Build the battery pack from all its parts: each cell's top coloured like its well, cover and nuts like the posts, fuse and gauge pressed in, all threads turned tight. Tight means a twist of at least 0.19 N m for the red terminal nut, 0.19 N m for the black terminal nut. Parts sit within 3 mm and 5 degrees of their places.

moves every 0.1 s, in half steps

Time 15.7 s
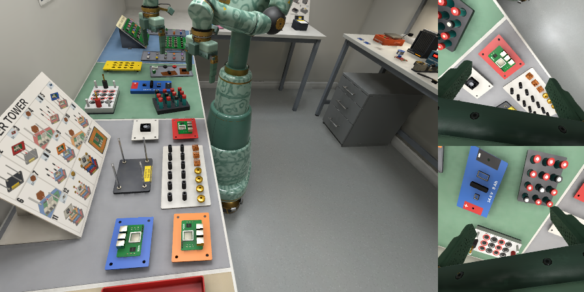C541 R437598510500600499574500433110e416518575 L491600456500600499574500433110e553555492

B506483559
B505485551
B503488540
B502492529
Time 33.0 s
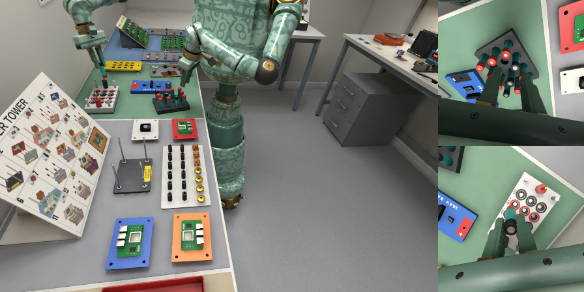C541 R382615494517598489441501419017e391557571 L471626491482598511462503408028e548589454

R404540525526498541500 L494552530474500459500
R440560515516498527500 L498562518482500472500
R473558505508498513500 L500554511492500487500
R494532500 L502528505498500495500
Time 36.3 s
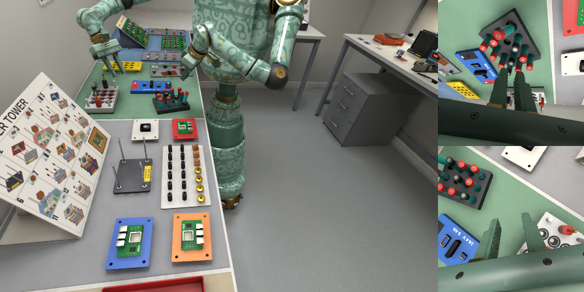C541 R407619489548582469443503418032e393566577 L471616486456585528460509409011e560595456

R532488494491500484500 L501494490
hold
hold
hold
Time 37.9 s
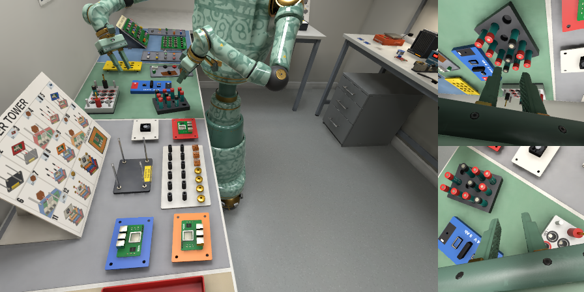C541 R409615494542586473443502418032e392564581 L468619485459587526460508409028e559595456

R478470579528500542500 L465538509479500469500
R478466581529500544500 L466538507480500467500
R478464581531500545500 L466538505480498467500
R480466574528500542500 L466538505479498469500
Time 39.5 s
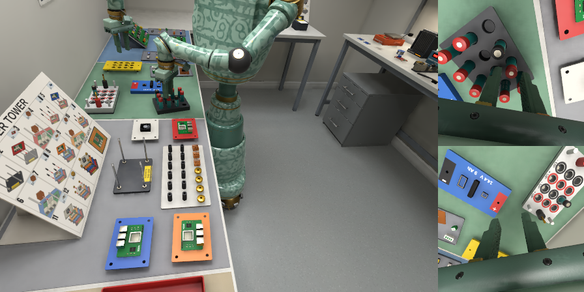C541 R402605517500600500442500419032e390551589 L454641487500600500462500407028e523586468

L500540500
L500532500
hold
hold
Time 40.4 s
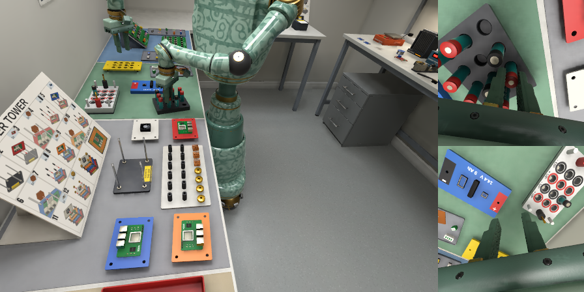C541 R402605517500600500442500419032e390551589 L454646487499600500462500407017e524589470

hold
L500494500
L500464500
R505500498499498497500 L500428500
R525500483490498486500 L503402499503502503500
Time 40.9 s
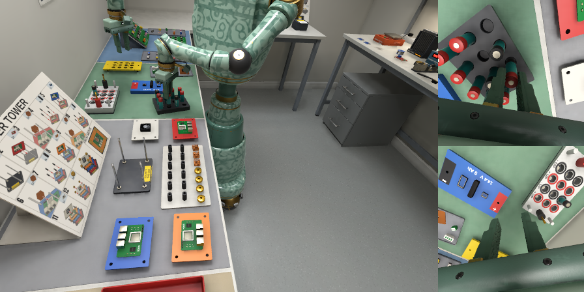C541 R402605517501600499442500418032e390551589 L454639487499600500462499407017e524586467

R548500466482500472500 L506394496507502509500
R565502453476500460500 L512412489517500525500
R574500446472500454500 L519438481528500542500e588536461
R580498443469500451500 L523460476535500551500
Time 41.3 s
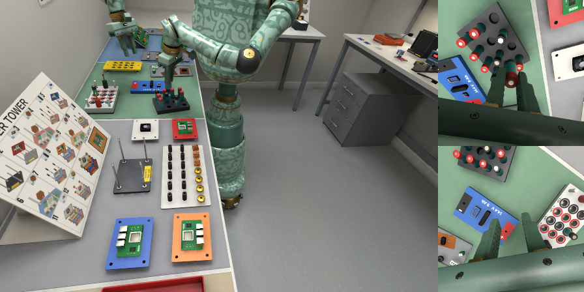C541 R414606508526595484443502418032e391555589 L456621485482598511461503408017e533584458

R581494444469500451500 L526470475534500553500
R577494445469502449500 L526472475532500554500
R574494446468502448500 L524472475534500554500
R574492446467500450500 L524470475534500554500
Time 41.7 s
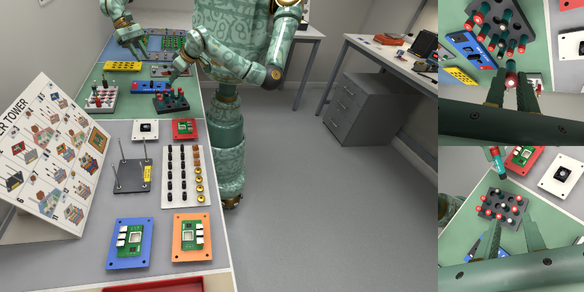C541 R431605497557574465444504417032e392562588 L461614480448579533459510410017e557598459

R574492446469500451500 L526468473534500554500e589554549
R574490448469500451500 L527468471534500554500e576548555
R571490449469502451500 L530468470534500554500e563542556
R571490449469502451500 L530466470534498554500e548538557
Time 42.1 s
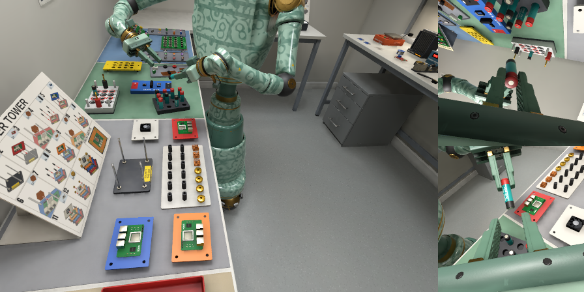C541 R446603486578541452446505416032e396575584 L467608474424544548453515413017e573607469

R568488452469502451500 L530464468534498554500e533534556
R562488458472502454500 L530466470531498549500e516526550
R552490468477500462500 L526472473525498543500
R532494482487500478500 L516484485516500527500
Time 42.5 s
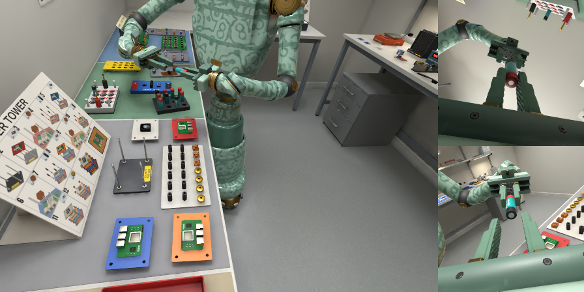C541 R459600477585504448448506415032e407592578 L473601468415505552449516416017e578613479

R511496493
L500498500
hold
hold
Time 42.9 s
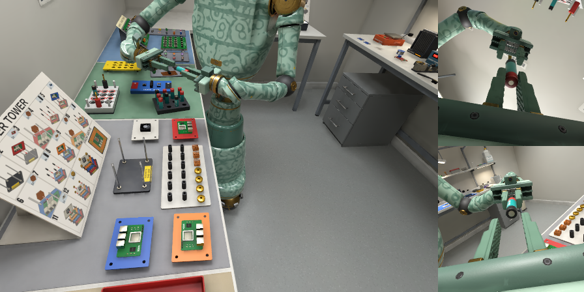C541 R460600476585500447447506415032e408594577 L474600467415500553448516416017e577613480

hold
R517496489500502500500
R531494477501502503500
R542496472501502503500
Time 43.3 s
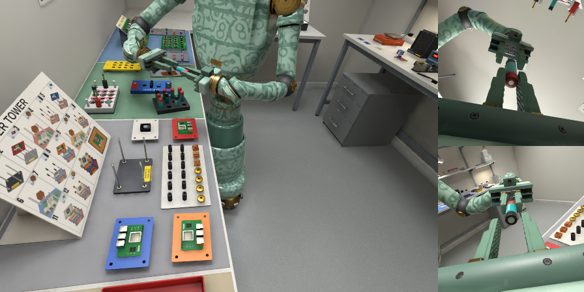C541 R464599473585501447447506416032e409595575 L474600467415500553448516416017e577613480

R538500475
R524500487
R508498496
hold
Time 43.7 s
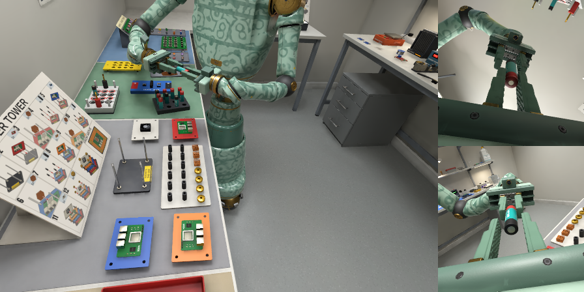C541 R469599470584502446446506416032e410596571 L474600467415500553448516416017e577613480

hold
R500500500500500500479
hold
hold
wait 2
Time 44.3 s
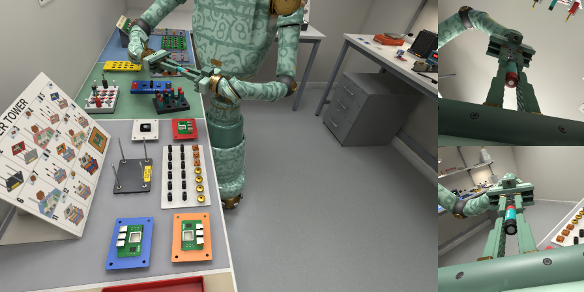C541 R469599470584501446446506416017e410596571 L474600467415500553448516416017e577613480

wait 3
R499500502
hold
hold
L502498501500498500511
hold
L500500500500500500500
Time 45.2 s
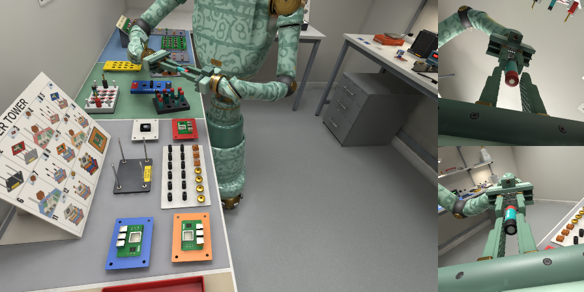C541 R468600470584502446446506416017e410596571 L474600467415500552449516416028e578613481

L500500500
R484500509 L515500493
R455500524503500503500 L542500479499500497500
R429506528509500516500 L568500471492500487500
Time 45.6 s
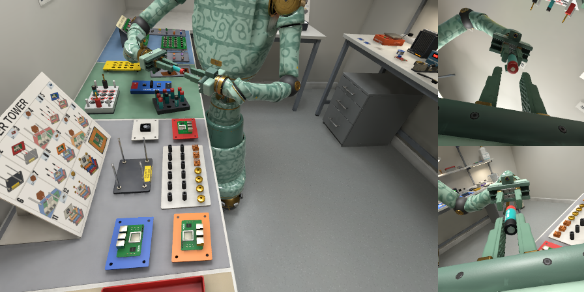C541 R462600473584504446446507416017e409594574 L480600464415502552449516416028e580613479

R412516520520498533500 L588498472481500470500
R403524510529498544500 L599498473474500459500
R398524506531500549500 L602498475472500454500
R397524508531500551500 L604498476472500452500e592418456
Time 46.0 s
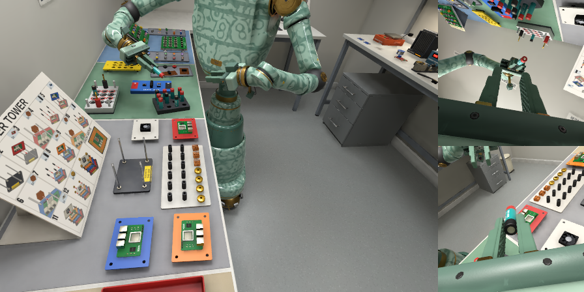C541 R442605475577541451444506417017e398579575 L500600458420536548454515413028e600600470

R397524510531500549500 L606498476472500452500
R394524511531500549500 L607498474470502453500
R392522511531500549500 L609496473470502453500
R392520511531500551500 L609494473472500452500
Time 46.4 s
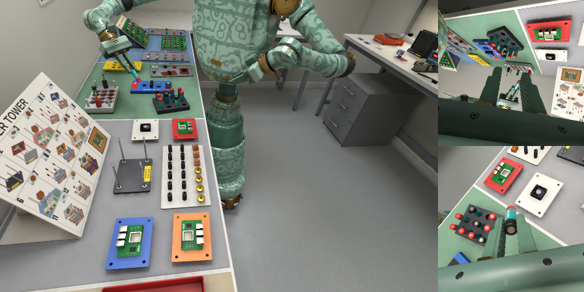C541 R419610478556574464442504418017e393566571 L523599453438569537458511410028e618580464

R392520511531498551500 L610494471472500452500
R394520511531498549500 L610492471471500451500e549396500
R394518511531498549500 L612492472471500451500e542396508
R392520512531498551500 L614490473472500452500e537386515
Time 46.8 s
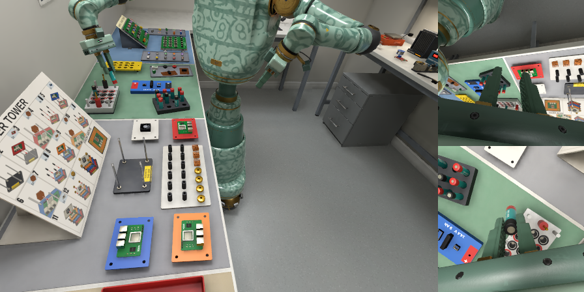C541 R396614480526595484442502419017e392557562 L545598447466592520462506408028e629558464

R392528512531500549500 L614490471472500452500
R414542510526500541500 L607490472474500455500
R447560505516498527500 L596490475476500460500
R478556503508498513500 L570490482481500470500
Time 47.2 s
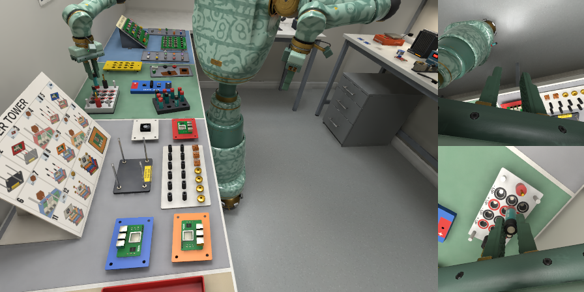C541 R380623482501600499441500419017e394554553 L566596441496600502463500407028e634531469

R496532501502498505500 L534494493
L511498500
hold
hold
hold
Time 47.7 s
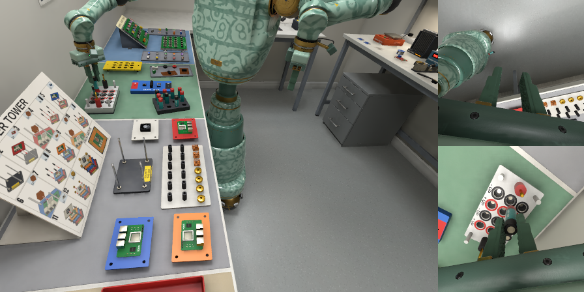C541 R380626482500600500442500419017e395556552 L569595441500600500462500407028e634527471

hold
L499500502
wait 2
R502532501
R501562503
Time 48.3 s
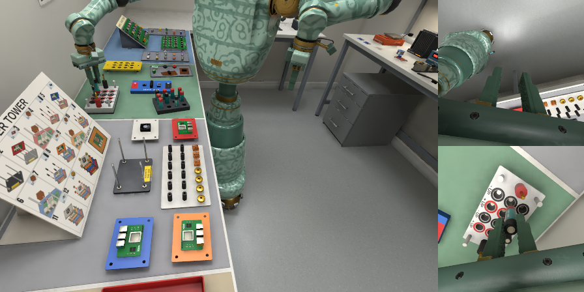C541 R380630482500600500442500419017e395557551 L569595441499600500462500407028e634527471

R501570503
R499560502
R502550501499500502500
R502540501
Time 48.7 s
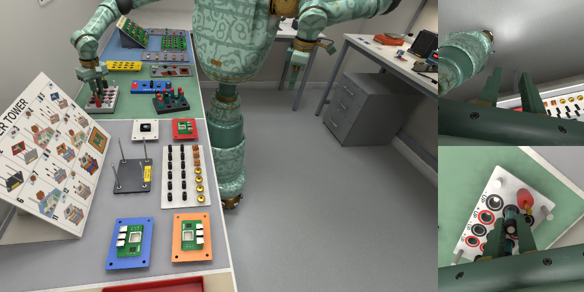C541 R380643482500600500442500419017e398564549 L569595441499600500462500407028e634527471

R500522500
R500506500
hold
hold
R500500500500500500511 L484504503500514500500
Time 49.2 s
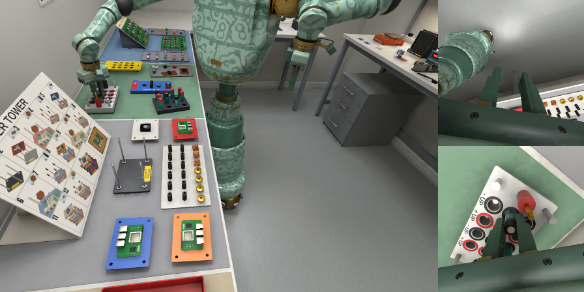C541 R380644482500600500442499419017e398566548 L568595441500600500462500408028e634527471

R500498500 L472510507500524500500e493580472
R500480500 L469512510500528500500e489632471
R500458500 L469510508500528500500e482632474
R499442502 L468510508498528499500e468598472
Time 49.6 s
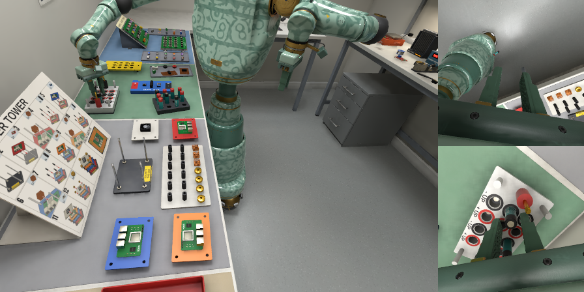C541 R380639482499600500442499419028e397564549 L562598443499600500444500417028e631549465

R499424502 L463512508498532499500e461574471
R500408506501502498500 L458514511500538500500e457566472
R506400519501510498500 L456512510500538500500
R516406538500518500500 L455514512500538500500
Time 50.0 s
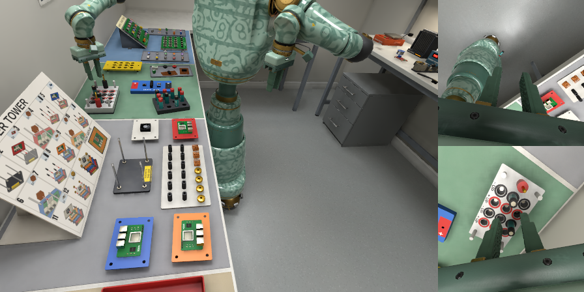C541 R381620485500600499438499421028e393554554 L553601444500600500424500435028e623563459

R524426564500530500500 L457514512498540499500
R530448583503540499500 L457514512498540499500
R533462592503544499500 L455512512500538500500
R537466594501546498500 L456512510500538500500e459520479
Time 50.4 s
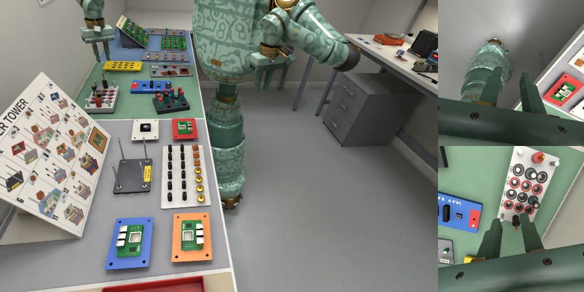C541 R387609501499600499419499441028e390549571 L544604447500600500409500459028e613571454

R536468596501546498500 L461512509500536500500e464512481
R535470597501546498500 L467510509500530500500e469508485
R537470598501546498500 L478506507499518502500e482504491
R538470596503546499500
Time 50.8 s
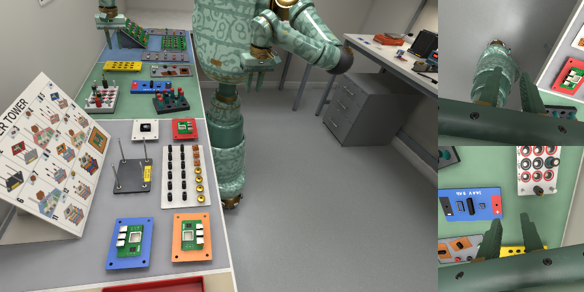C541 R394603521499600499404499471028e391546592 L538606448500600500403500476028e606572451

R538468596503546499500
R537468594501544498500
R533472586501536498500
R527478573503526499500
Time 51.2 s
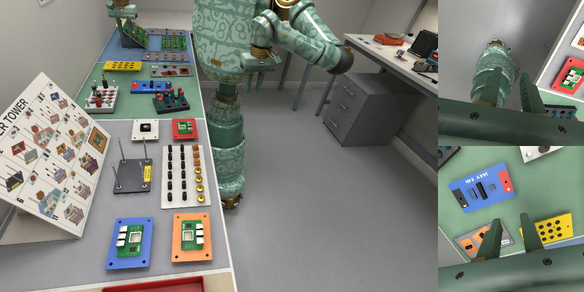C541 R402597540500600499400500499028e397543611 L538606448499600500403499476028e607572451

R516486544503514499500
hold
hold
hold
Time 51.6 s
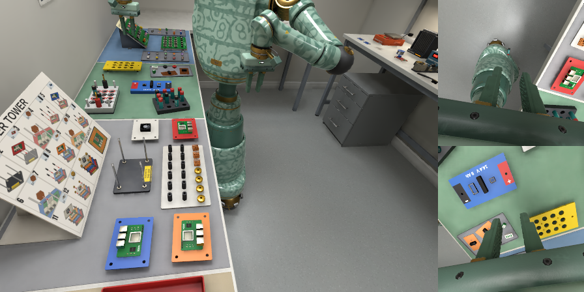C541 R403596543500600500400500503028e399542616 L538606448499600500403499476028e607572451

hold
R501500503 B499502495
B498505487
B496508477
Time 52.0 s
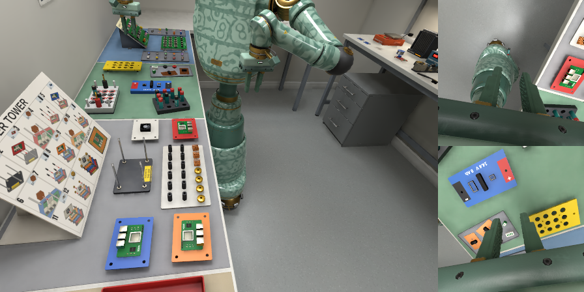C541 R404596546500600500400500505028e401542618 L536606448499600500402499478028e606572449

B494511468
B493515458
B492518450
B491521442
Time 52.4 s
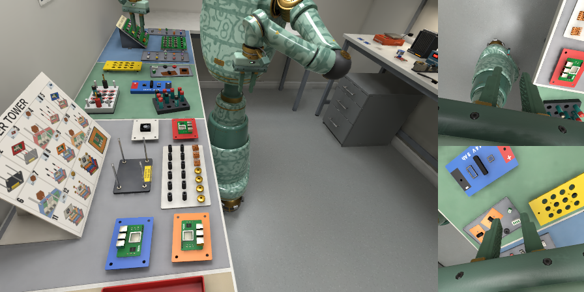C541 R411596561500600500402500518028e416542631 L530606446499600500400499491028e600572440

B489524436
B488526430
B488527425
B488529421
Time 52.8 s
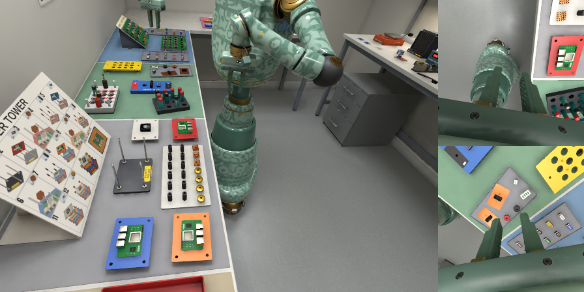C541 R427596582500600500408500538028e445542649 L519606445499600500401499512028e587572425

B488530418
B487531416
B487531416
B487530417
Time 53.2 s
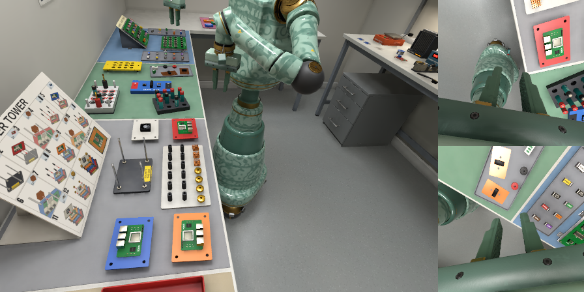C541 R451596602500600500420500560028e484542662 L507606447499600500407499536028e567572411

B487529419
B488528422
B488527426
B489525432
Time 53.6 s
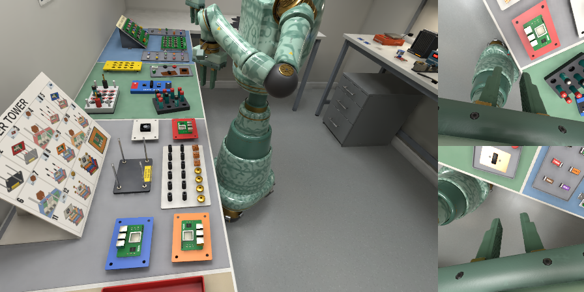C541 R476596615500600500435500576028e523542666 L496606451500600500417499556028e546572402

B490523438
B491520445
B492517453
B493514461
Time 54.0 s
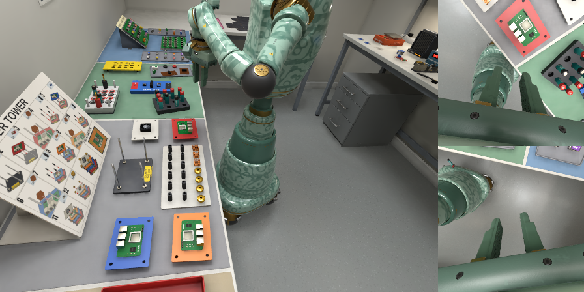C541 R495596620500600500448500585028e551542663 L489606455500600500427499568028e530572399

B495511470
B497507480
B498504489
hold
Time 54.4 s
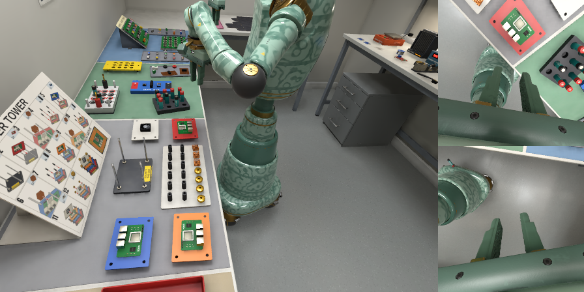C541 R501596621500600500452500588028e562542661 L487606457500600500431499572028e524572398

hold
hold
hold
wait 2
L499500497 B499499500
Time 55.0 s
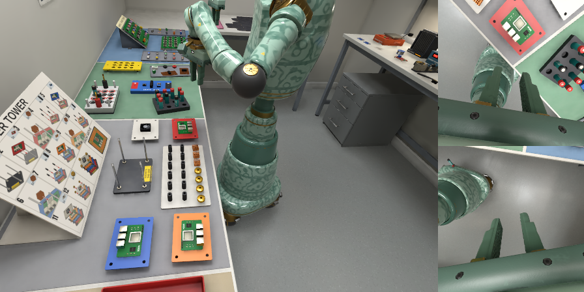C541 R501596621500600500452500588028e562542661 L487606457500600500430499572028e524572398

L497500497 B498498500
L496498494 B498497500
L496498494 B498497500
L494500494 B497496500
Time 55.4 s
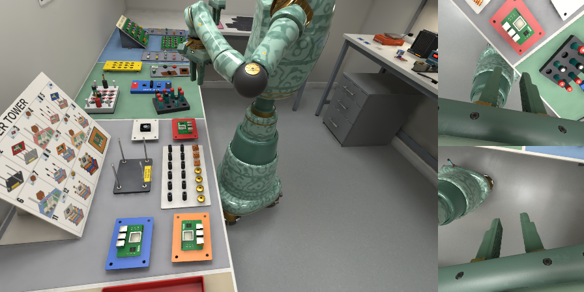C541 R502596622500600500452500588028e563542662 L487606457500600500430499572028e525572399

L493500491 B496496500
L493498489 B496495500
L491498488 B495494500
L489500488 B495493500
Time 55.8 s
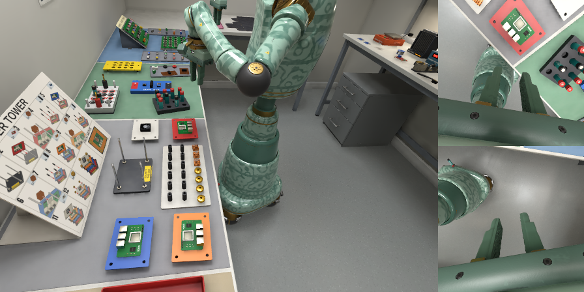C541 R504596624500600500452500588028e565542664 L487606457500600501430499572028e527572401

L489500488 B494493500
L488500485 B494493500
L487500483 B493492500
L485498482 B493491500
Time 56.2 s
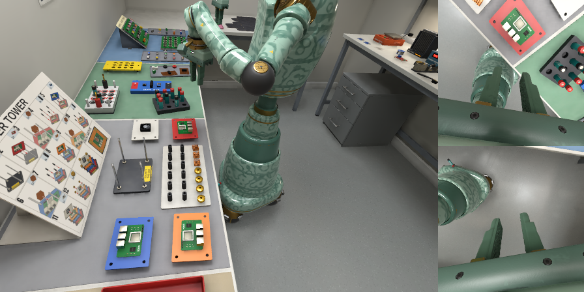C541 R507596627500600500452500588028e568542667 L487606456500600500431499572028e531572403

L485498484 B492491500
L485498484 B492490500
L484500479 B491490500
L483500477 B491489500
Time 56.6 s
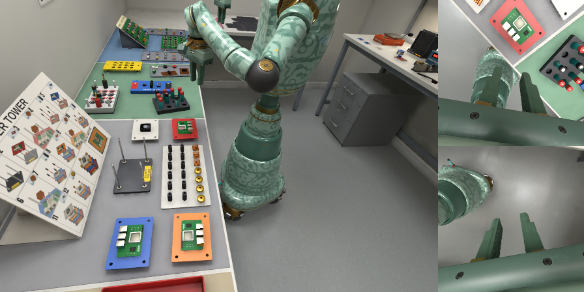C541 R510596631500600500452500588028e571542671 L487606457500600500431500572028e535572407

L480500478 B491489500
L480498478 B491488500
L480498478 B490488500
L481500476 B490488500
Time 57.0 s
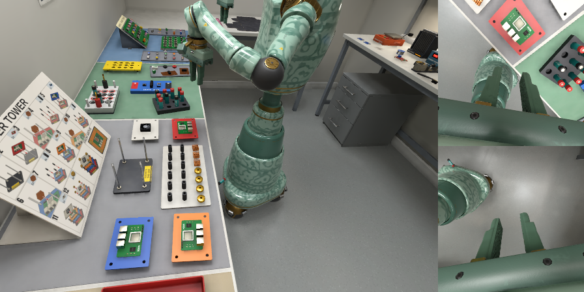C541 R514596636500600500452500588028e575542676 L486606457500600500430500572028e539572412

L481500476e498510506 B490487500
L479500476 B489487500
L477500475 B489487500
L478498473 B489487500
